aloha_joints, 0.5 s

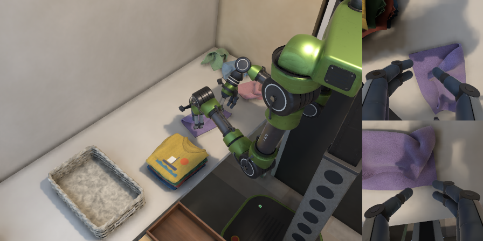R joints -5 -3 109 39 -92 111, 457 -117 890, 2 1 -100, -18 -98 -1, 34, tips 0 -26 145, 12 25 147, -12 25 146. L joints -17 1 105 13 -66 160, 510 63 890, 2 -1 -100, 81 -59 2, 34, tips 0 26 146, 12 -25 147, -12 -25 147. Torso joints 687. Base. Camera -140 978 2050, 44 -54 -72, -77 -64 1
[-0.302, 0.018, 1.827, 0.230, -1.159, 2.793, 0.27, 0.000, 0.026, 0.146, 0.012, -0.025, 0.147, -0.012, -0.025, 0.147, -0.089, -0.044, 1.898, 0.678, -1.602, 1.944, 0.27, 0.000, -0.026, 0.145, 0.012, 0.025, 0.147, -0.012, 0.025, 0.146, 0.687, 0.000, 0.000, 0.000]

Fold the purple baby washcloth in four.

[-0.301, 0.022, 1.816, 0.204, -1.164, 2.836, 0.26, 0.000, 0.026, 0.146, 0.012, -0.025, 0.147, -0.012, -0.025, 0.147, -0.096, -0.024, 1.869, 0.682, -1.642, 1.908, 0.25, 0.000, -0.025, 0.145, 0.012, 0.024, 0.146, -0.012, 0.024, 0.146, 0.687, 0.000, 0.000, 0.000]
